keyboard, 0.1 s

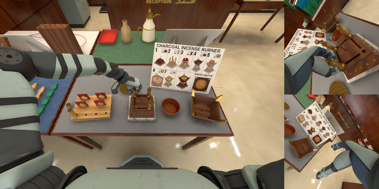R 472 238 178, 0 100 0, 0 0 100, 81, tips 13 -11 103, 20 89 104, 5 90 105, -9 34 55. L -42 524 380, 0 100 2, -99 0 -17, 25, tips 12 -18 104, 21 -55 105, 4 -56 105, -8 -35 47. Base. Head 0 55. Camera 656, 0 82 57, 100 0 0

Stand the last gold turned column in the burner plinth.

L> r1 z5 thumb 0 -1 0 ring 0 0 1
